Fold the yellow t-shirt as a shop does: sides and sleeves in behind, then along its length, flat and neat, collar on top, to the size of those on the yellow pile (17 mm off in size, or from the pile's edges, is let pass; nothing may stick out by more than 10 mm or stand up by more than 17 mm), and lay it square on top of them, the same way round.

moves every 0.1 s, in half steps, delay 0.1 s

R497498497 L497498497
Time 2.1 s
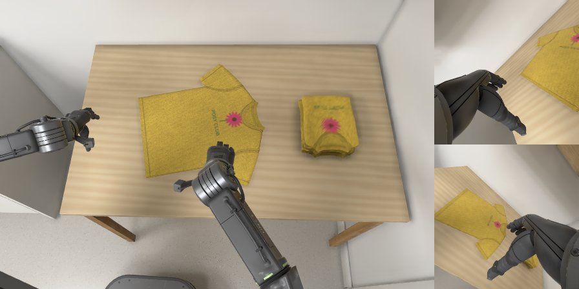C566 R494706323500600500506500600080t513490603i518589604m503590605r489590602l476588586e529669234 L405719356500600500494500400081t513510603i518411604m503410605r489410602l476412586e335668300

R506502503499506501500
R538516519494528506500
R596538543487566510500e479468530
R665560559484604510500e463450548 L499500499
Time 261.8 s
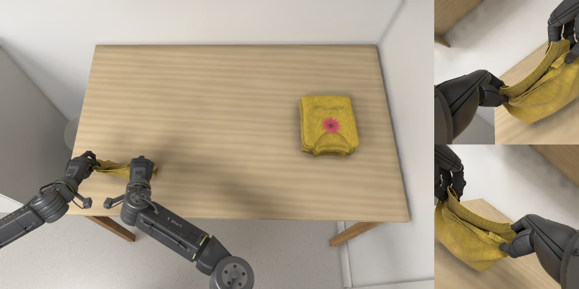C566 R434746338486593534501466594002t514534604i520549607m503550606r489540602l477541591e502715257 L401746339517593532493534406000t506455602i519451607m503434605r490452601l476447592e327726264

L500496497
hold
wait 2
R500496497e500490503 L500496497
R500486497e500480503 L500486497e500484503
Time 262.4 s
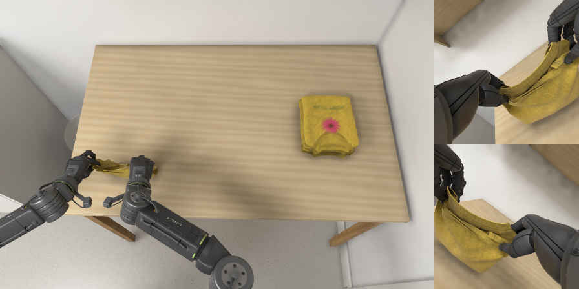C566 R434746338486593534501466594002t514534604i520549607m503550606r489540602l477541591e502715257 L401746339517593533493534406000t506455602i519451607m503434605r490452601l476447592e327726264

R500470497e501466501 L500470497e500468503
R500452497e499456501 L500452497e500454503
R500438497e499448501 L500438497e503446503
R500436497e499444501 L500436497e503444503
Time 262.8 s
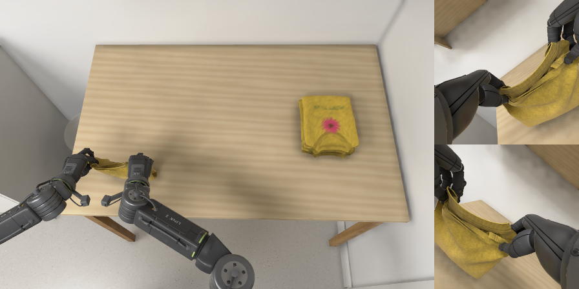C566 R434739338486593534501466594002t514534604i520549607m503550606r489540602l477541591e503708257 L401739339517593533493534406000t506455602i519451607m503434605r490452601l476447592e327720265

R500440497e499446501 L499440499e503444503
R500448497e499448501 L499448499e501448501
R500448497e499450501 L499450499e501450501
R500450497e499452501 L500452497e503452500
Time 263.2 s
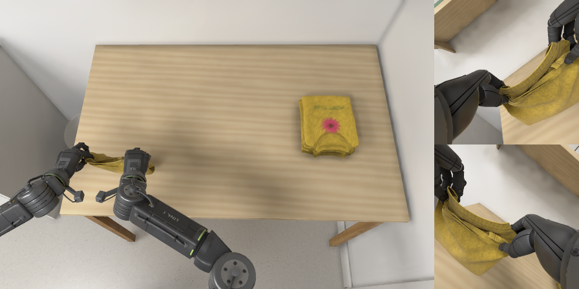C566 R434730338486593534501466594002t514534604i520549607m503550606r489540602l477541591e503699257 L401730340517593533493534406000t506455602i519451607m503434605r490452601l476447592e327711265

R500448497e499450501 L500448497e503450500
R500446497e497450500 L500446497e503448500
R500444497e499446501 L500444497e503446500
R500444497e499446501 L500444497e501446501
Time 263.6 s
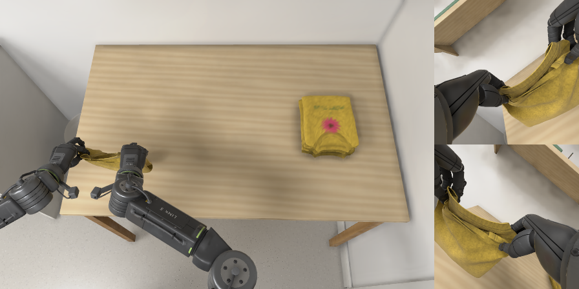C566 R434721338486593534501466594002t514534604i520549607m503550606r489540602l477541591e503691257 L401721339517593533493534406000t506455602i519451607m503434605r490452601l476447592e327702265

R500448497e499450501 L500448497e501450501
R500460497e497456500 L500458497e501454499
R500474497e497468500 L499474499e500466497
Le501482499
